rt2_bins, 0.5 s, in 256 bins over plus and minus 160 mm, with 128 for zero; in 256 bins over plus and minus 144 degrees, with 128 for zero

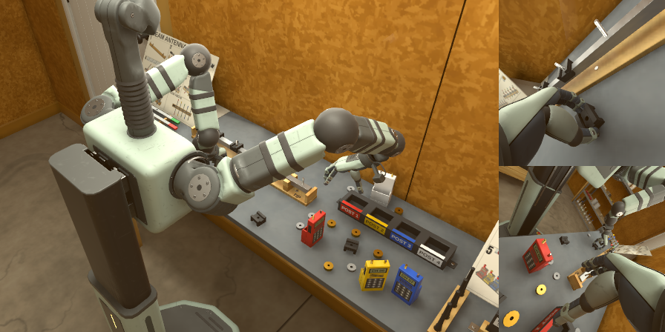R 466 -320 172, 1 1 -100, -32 95 0, 81, tips 13 -10 103, 18 89 104, 3 90 105, -11 90 102. L 402 132 16, -1 1 -100, -90 -44 0, 32, tips 13 -16 104, 20 -61 105, 5 -61 105, -8 -34 55. Base. Camera -376 -762 1031, 55 53 -65, 68 -73 -2

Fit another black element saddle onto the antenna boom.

0 128 128 128 128 128 128 0 128 128 128 128 128 128 128 128 128 128 128 128 132 124 149 128 128 127 205 128 127 128 128 131 127 128 130 128 128 128 126 128 128 128
